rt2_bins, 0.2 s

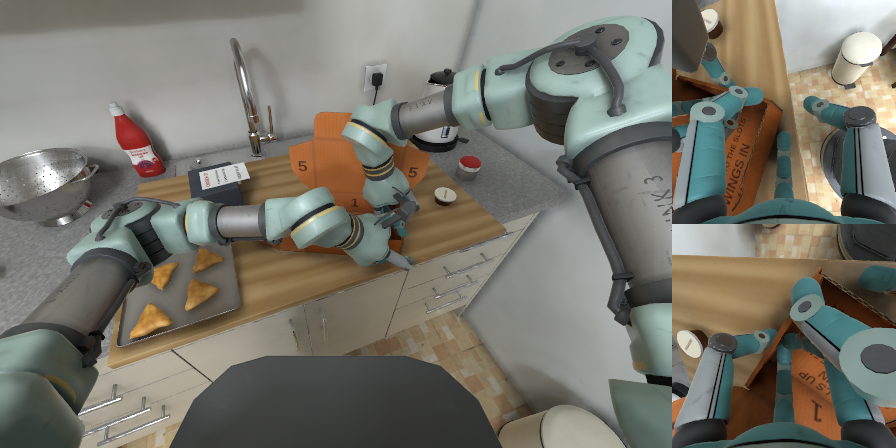R 533 -135 70, -3 -34 -94, 9 94 -34, 3, tips 0 -16 143, 5 4 140, -5 4 140. L 440 -120 83, 29 -65 -70, -82 -55 18, 55, tips 0 34 147, 38 -12 146, -29 -17 147. Base. Head 0 47. Camera 100 2 528, 68 0 -73, 0 -100 0

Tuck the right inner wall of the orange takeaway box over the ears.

0 128 128 128 128 128 128 246 128 127 130 129 129 129 126 129 130 128 128 128 128 128 128 182 128 128 128 123 127 126 128 128 128 128 128 128 128 128
